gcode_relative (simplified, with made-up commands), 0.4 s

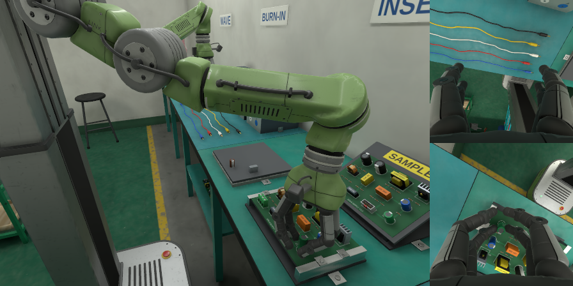R 392 -442 869, -21 -12 -97, -50 87 0, 8, tips 19 -14 145, 18 11 144, -18 13 146, -18 -15 146. L 429 348 1017, -1 0 -100, 18 -98 0, 126, tips 18 74 147, 18 -74 147, -18 -74 147, -18 74 147. Base. Camera 165 -694 1227, 25 86 -44, 96 -29 -3

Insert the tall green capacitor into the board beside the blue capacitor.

T1 G91 G1 X0.0 Y0.0 Z0.0 A0.0 B0.0 C0.0 S0.6
T1 M100 (thumb) 0.0 9.3 -4.7
T1 M100 (index) 0.0 -12.6 -5.9
T1 M100 (middle) 0.0 -14.0 -6.7
T1 M100 (ring) 0.0 14.1 -6.6
